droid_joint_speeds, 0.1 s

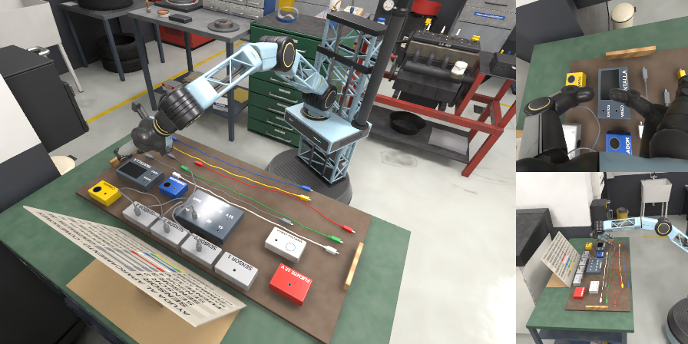R joints -13 48 14 49 -54 74 -166, 1000 128 129, 45 -53 -72, -88 -40 -26, 24, tips 0 -25 158, 30 124 157, 0 22 160, -30 124 157. Torso joints 240. Base. Camera 1082 889 704, -44 -58 -68, -83 56 5

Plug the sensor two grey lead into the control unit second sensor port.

[0.03, 0.09, -0.09, 0.20, -0.11, -0.17, 0.06, 0.85, 0.000, 0.000, 0.000, 0.000, 0.000, 0.000, 0.000, 0.000, 0.000, 0.000, 0.000, 0.000, 0.000, 0.000, 0.000, 0.00]
